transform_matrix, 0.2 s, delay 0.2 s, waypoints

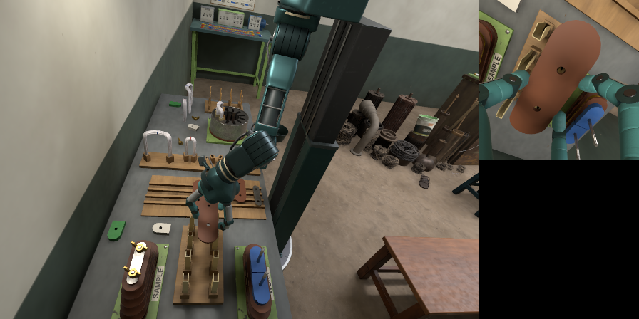R 261 414 171, 2 1 -100, -100 -5 -2, 60, tips 0 -47 153, 29 17 152, -29 17 152. Base. Camera 284 804 699, -12 -76 -64, -99 2 16
matrix: 0.055 -0.998 0.017 0.261 -0.998 -0.055 0.009 0.414 -0.008 -0.017 -1.000 0.171; gripper: 0.060; thumb: 0.000 -0.047 0.153; index: 0.029 0.017 0.152; middle: -0.029 0.017 0.152
base: 0.000 0.000 0.000

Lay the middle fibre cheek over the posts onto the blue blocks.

matrix: 0.065 -0.998 -0.005 0.173 -0.998 -0.065 0.001 0.479 -0.002 0.005 -1.000 0.170; gripper: 0.045; thumb: 0.000 -0.037 0.151; index: 0.027 0.015 0.152; middle: -0.028 0.016 0.152
